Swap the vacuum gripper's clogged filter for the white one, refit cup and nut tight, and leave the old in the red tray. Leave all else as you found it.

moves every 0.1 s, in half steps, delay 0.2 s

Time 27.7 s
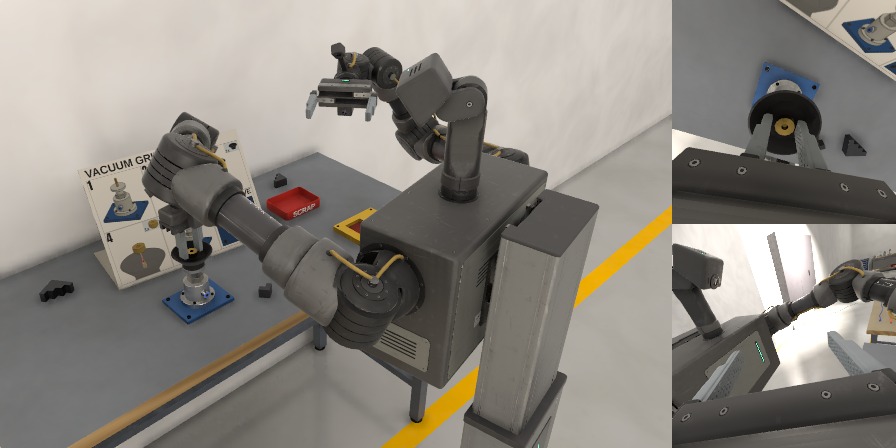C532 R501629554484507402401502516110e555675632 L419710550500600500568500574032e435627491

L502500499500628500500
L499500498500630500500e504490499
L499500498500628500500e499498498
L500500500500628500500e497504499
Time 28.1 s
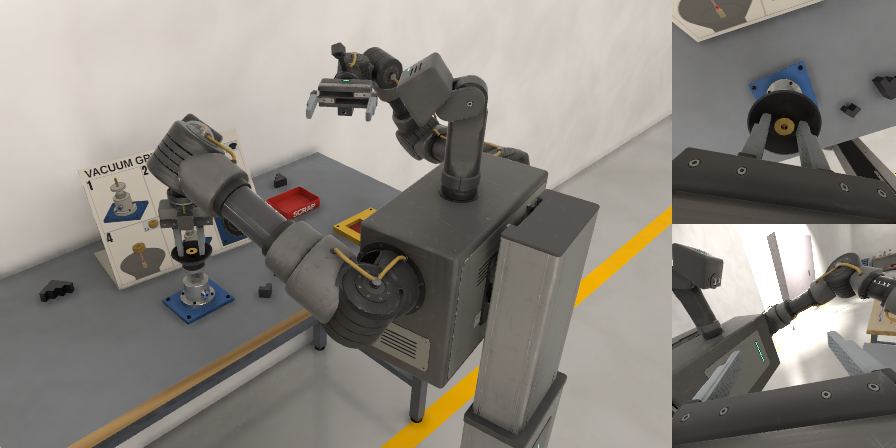C532 R501629554484507402401502516110e555675632 L419710550500600500600500503035e438622492

L500500500500628500500e500502500
L500500500500628500500e500502500
L500500500500630500500e500500500
L500500500500630500500e500498500
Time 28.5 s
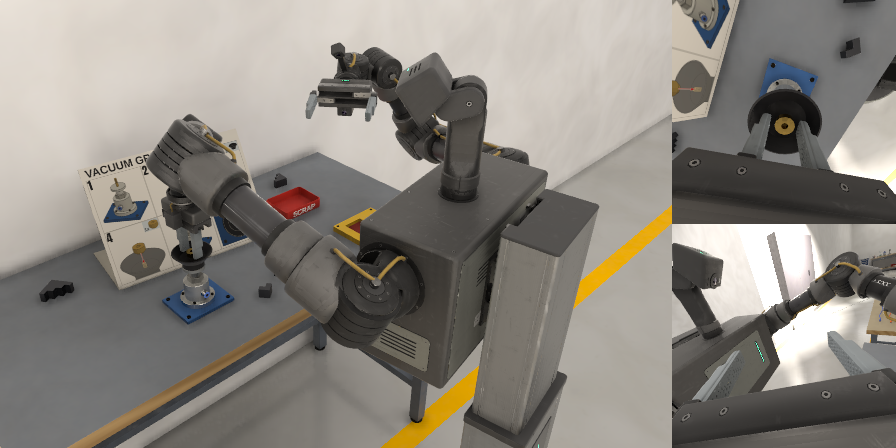C532 R501629554484507402401502516110e555675632 L419710550500600500569500428035e438622492

L500502500500630500500e500500500
L499502498500630500500e498502501
L500500500500628500500e499502498
L500500500500628500500e499500498
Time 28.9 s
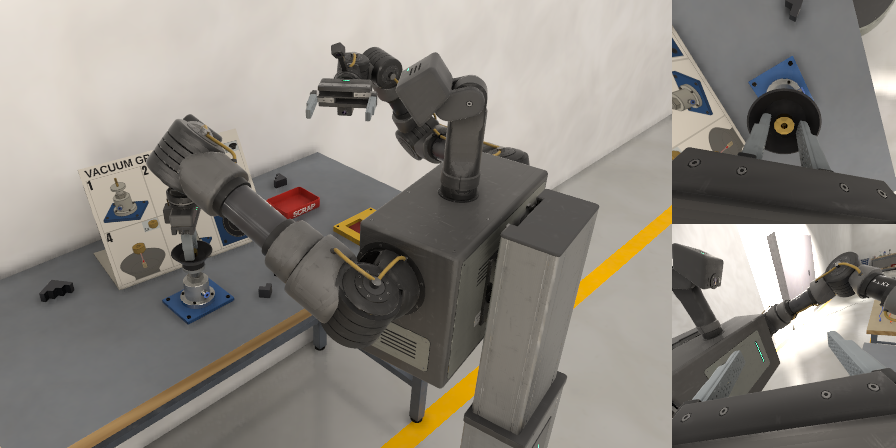C532 R501629554484507402401502516110e555674632 L419710550500600500492500400035e438622492

L500500500500628500500e500502500
L500500500500630500500
L500500500500628500500e502496499
L502500499500628500500e499500498
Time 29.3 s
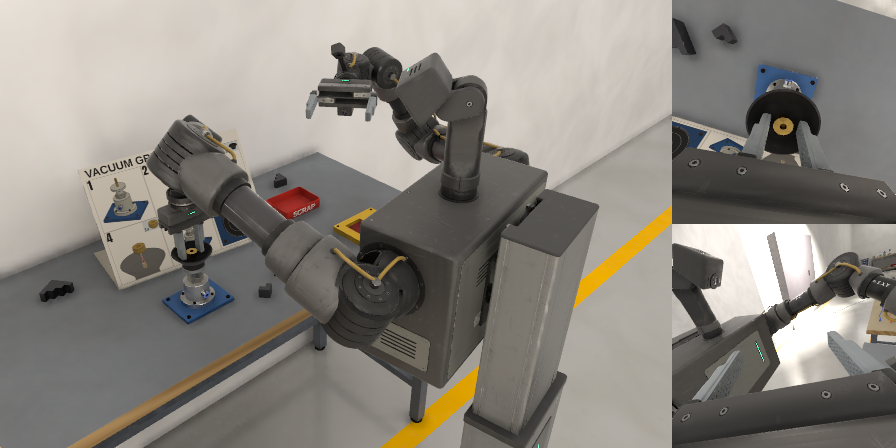C532 R501629554484507402401502516110e555675632 L419711550500600500421500439035e438622492

L500500500500628500500e497504497
L499500498500628500500e499500498
L500500500500628500500e499498498
L502500499500630500500e497502499
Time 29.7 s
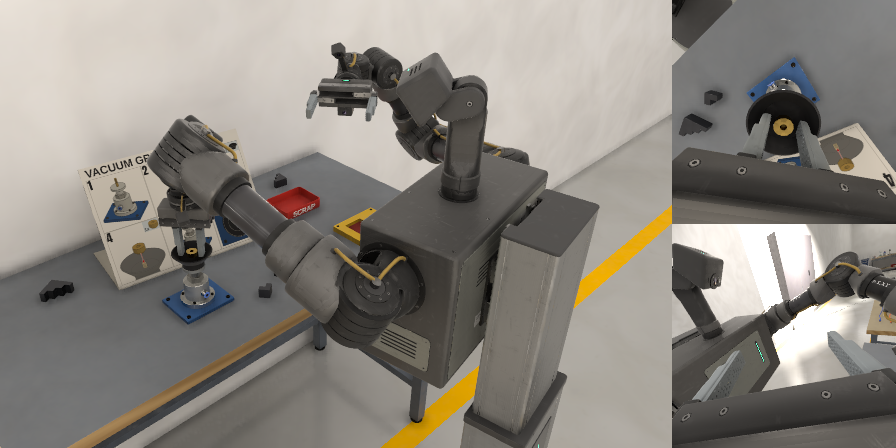C532 R501629554484507402401502516110e555675632 L419711550500600500402500518035e438622492

L500500500500628500500
L500500500500624500500
L500500500500596500500
L500498500500560500500
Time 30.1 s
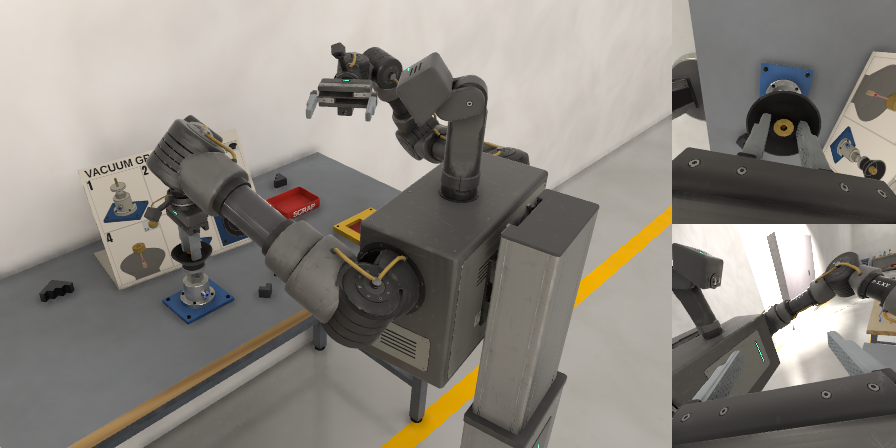C532 R501629554484507402401502516110e555675632 L419711550500600500447500585035e438622492

L500500500500528500500
hold
hold
L502500499500498500478
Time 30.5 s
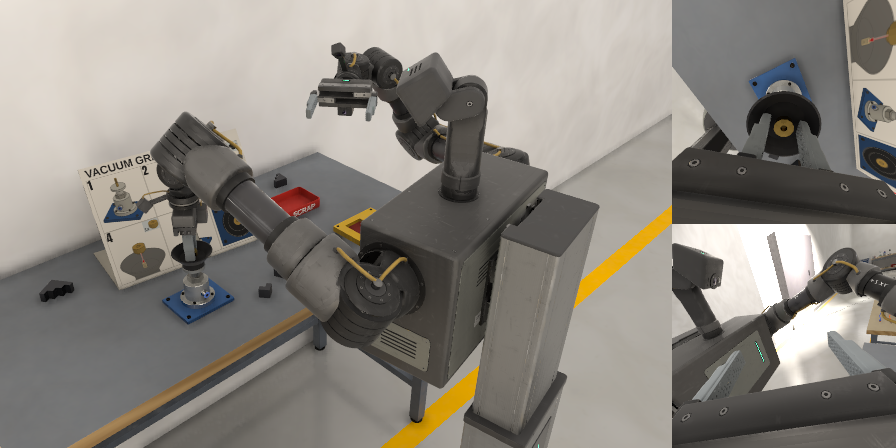C532 R501629554484507402401502516110e555675632 L419711550500600500491500600035e440619493

hold
hold
hold
hold
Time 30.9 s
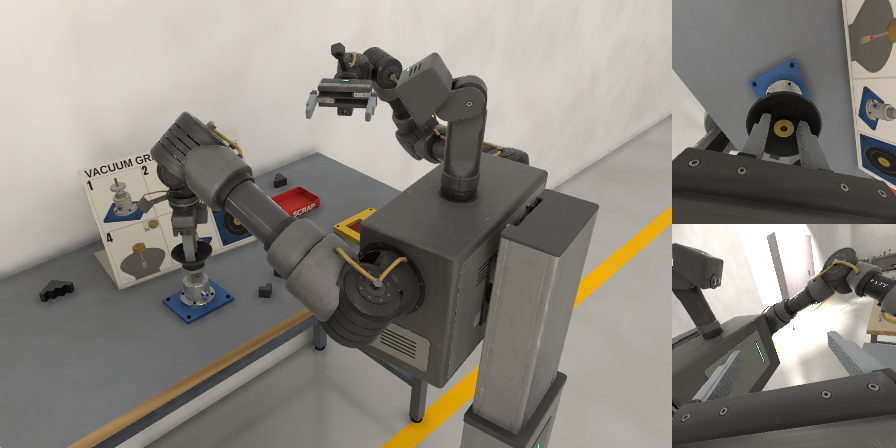C532 R501629554484507402401502516110e555675632 L419711550500600500492500600029e440619493

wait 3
L499498498500454500500
L499498498500408500500
L500498500500376500500
L498498501500372500500
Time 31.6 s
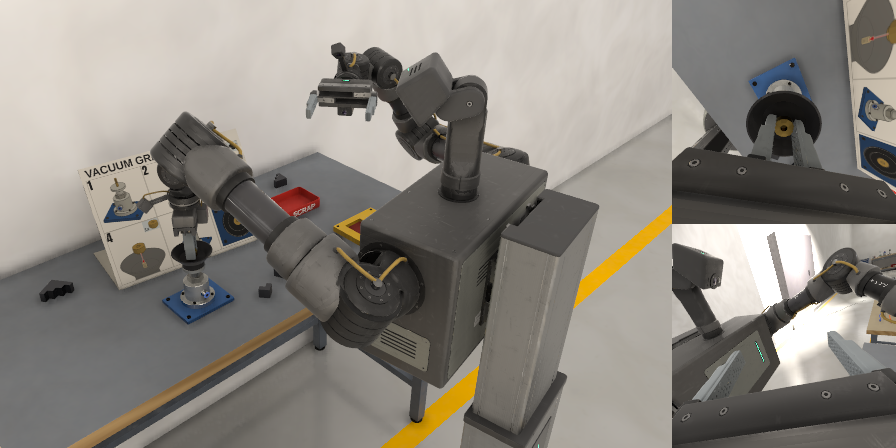C532 R501629554484507402401502516110e555675632 L419711550500600500485500599022e440619493

L498498501500372500500
L498496501500370500500
L498496501500370500500e491516497
L498496501500372500500e495508497
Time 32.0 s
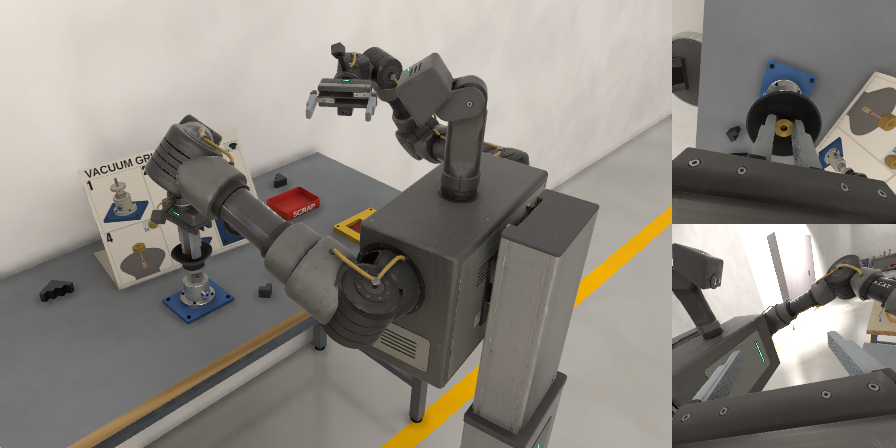C532 R501629554484507402401502516110e555675632 L419711550500600500418500557022e437624492

L498496501501372502500e499500498
L498496501501370502500e501498497
L498496501501370502500e503492497
L498496501501370502500
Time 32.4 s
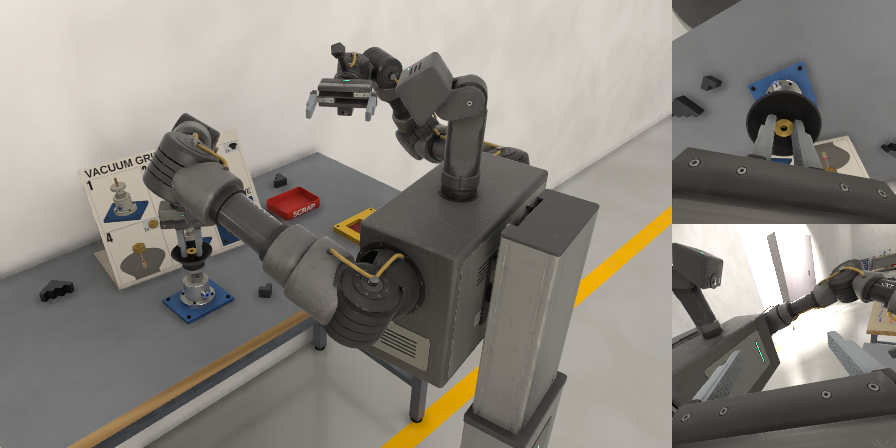C532 R501629554484507402401502516110e555674632 L420711550500600500403500477022e435627492

L498496501501372502500e500498500
L497496499500370500500e502494499
L497496499500370500500
L497494499501370502500e502496499
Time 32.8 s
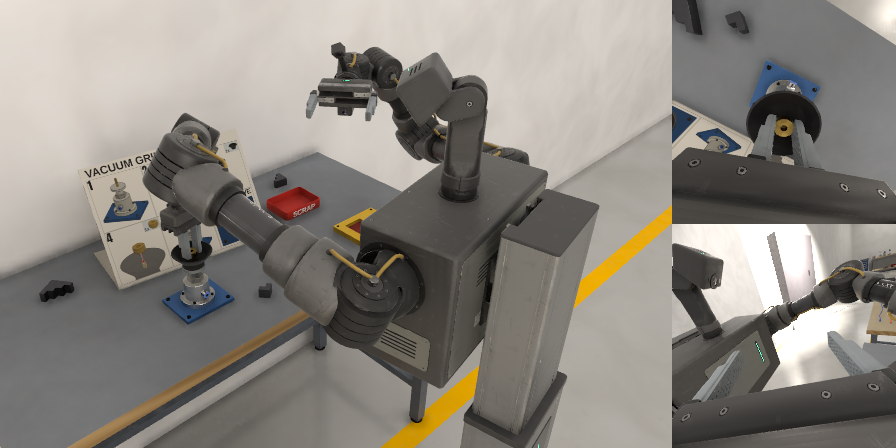C532 R501629554484507402401502516110e555674632 L420711550500600500452500412022e435627492

L497494499501372502500e502494499
L497494499501372502500e503494501
L497494499500370500500e503494501
L497494499500372500500e503494501
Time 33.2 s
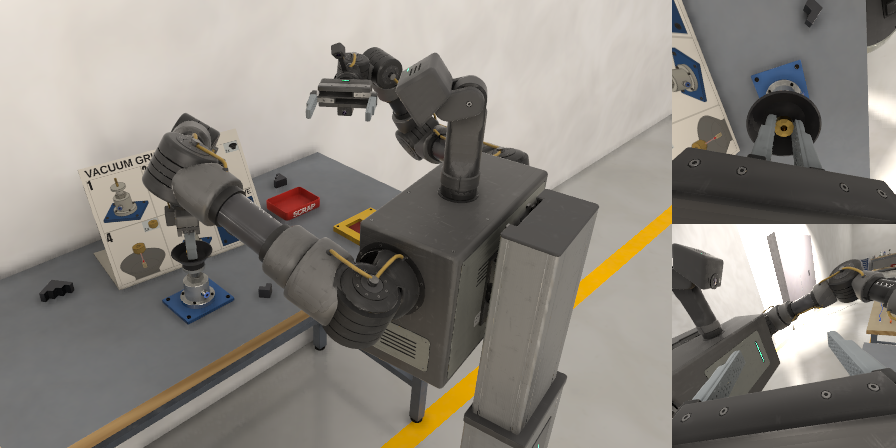C532 R501629554484507402401502516110e555675632 L420711550500600500533500406022e435627491

L497494499500370500500e503494501
L497494499500372500500e503496501
L497494499500372500500e503496501
L497492499500370500500e503496501
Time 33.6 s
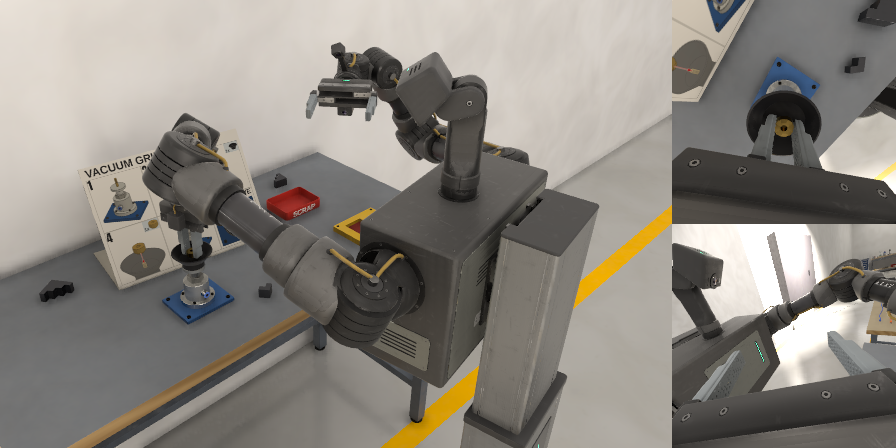C532 R501629554484507402401502516110e555674632 L420711550500600500592500462022e435627491

L497492499500372500500e503496501
L497492499500376500500e498504501
L497492499500404500500e498506501
L499492498500442500515
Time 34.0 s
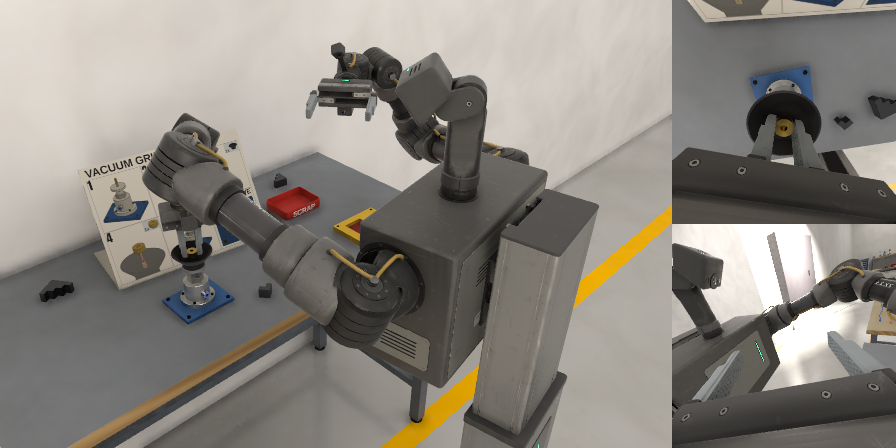C532 R501629554484507402401502516110e555675632 L419711550500600500591500543022e435627491

L499492498500472500509
Le504490501
hold
L502500499500508500504
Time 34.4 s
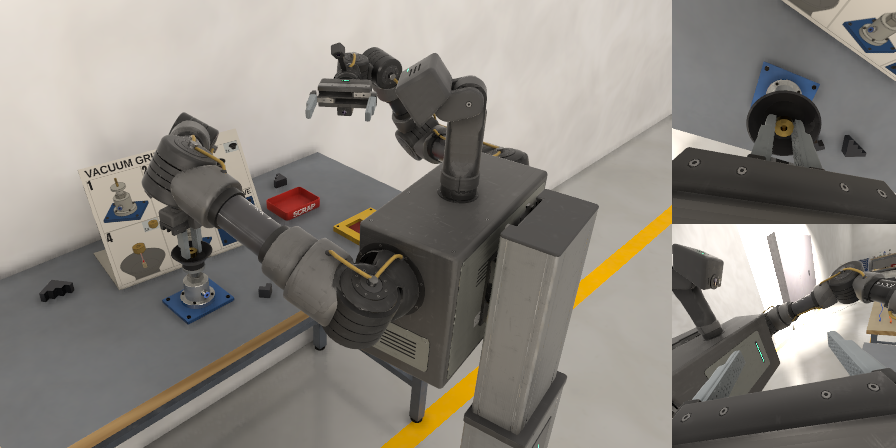C532 R501629555484507402401502516110e555675632 L419711550500600500561500579022e435628491

L500502500500548500500
L498502501500592500500
L500500500500620500500
L502500499500628500500e516470503
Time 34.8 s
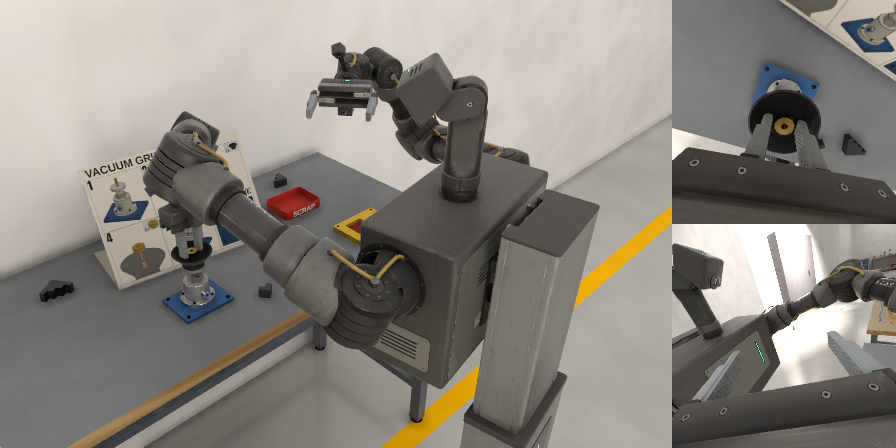C532 R501629554484507402401502516110e555675632 L419710550500600500568500574035e435627491

L502500499500630500500e511478503
L499500498500628500500
L500500500500628500500e502496499
L499500498501628502500e500500500
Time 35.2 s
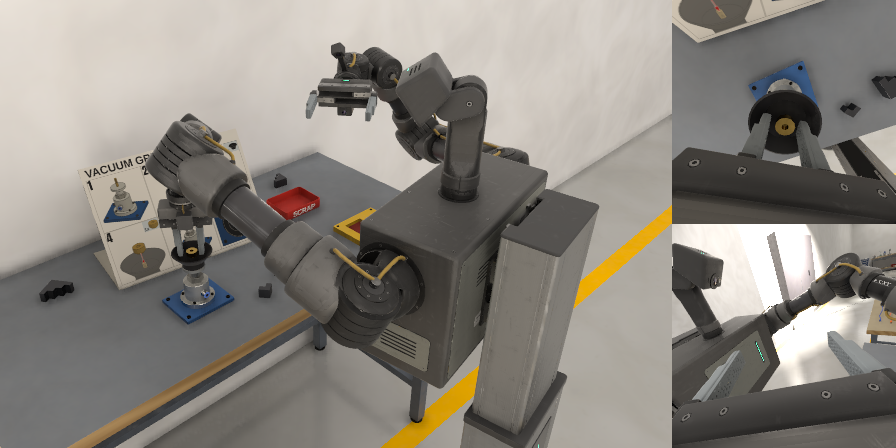C532 R501629554484507402401502516110e555674632 L419710550500600500600500502035e438622492

L500500500501628502500e497504499
L500500500500628500500e500502500
L500500500500630500500e501500502
L502502499500630500500e500500500
